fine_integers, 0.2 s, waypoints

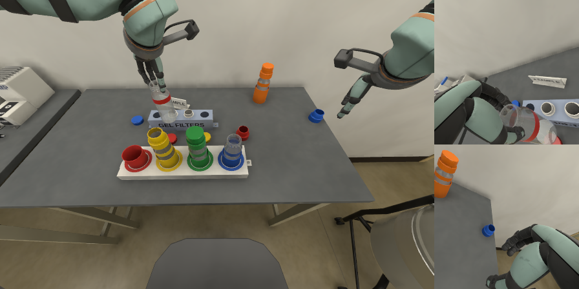R 451 -310 210, 0 0 -100, 76 -64 0, 44, tips 13 11 104, 18 67 105, 4 67 105. L 529 159 221, 0 -1 -100, -70 -72 0, 31, tips 13 -17 104, 18 -60 105, 3 -60 105. Base. Head 0 43. Camera 174 -1 441, 59 0 -81, 0 -100 0
45121,-30969,20973,-28446,-13225,-20,4360,1278,1110,10438,1773,6723,10532,377,6736,10518,52855,15936,22069,29053,-11782,96,3051,1317,-1706,10421,1808,-6006,10509,300,-6028,10498,0,0,0,0,7511

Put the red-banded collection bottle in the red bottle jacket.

45098,-30973,20956,-28453,-13223,-20,4359,1275,1061,10435,1772,6735,10532,375,6717,10514,49152,19690,21936,30180,-8696,-88,1575,1423,-3585,9929,1727,-4799,10213,333,-5375,10302,1,-3,-4,3,7510
